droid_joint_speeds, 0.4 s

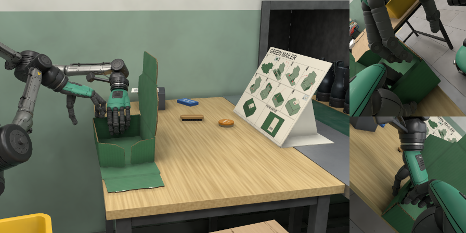R joints 30 12 -61 121 -14 -95 55, 411 55 840, 17 2 -98, 98 8 17, 63, tips 15 6 125, 21 79 126, 4 88 125, -12 89 122, -27 89 109. L joints 54 26 -48 74 88 -84 -79, 499 70 779, -3 -8 -100, 32 94 -9, 9, tips 15 -36 124, 21 -61 125, 4 -59 125, -12 -56 122, -27 -57 109. Torso joints 227. Base. Camera 231 -1189 1211, 34 89 -29, 93 -36 0

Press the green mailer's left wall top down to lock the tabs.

[0.02, 0.63, 0.60, 0.35, 1.21, 0.24, -0.76, 0.31, 0.000, 0.000, 0.000, 0.000, 0.024, 0.000, 0.000, 0.000, 0.000, 0.000, 0.000, 0.000, 0.000, 0.000, 0.000, 0.00, 0.00, 0.00, -0.01, 0.00, 0.00, -0.01, 1.00, 0.003, -0.018, -0.007, 0.001, 0.012, -0.004, 0.000, 0.008, -0.002, 0.000, 0.000, 0.000, 0.000, 0.000, 0.000, 0.001, 0.000, 0.000, 0.000]
